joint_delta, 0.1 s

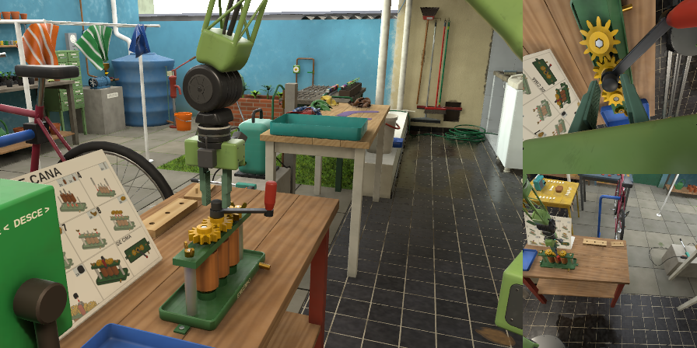R joints -18 41 118 0 21 85, 724 212 190, 0 0 -100, -92 -39 0, 34. Torso joints 775. Base. Camera 59 793 524, 65 -70 -29, -73 -68 0

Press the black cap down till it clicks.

R501490497500514494500 B500500500
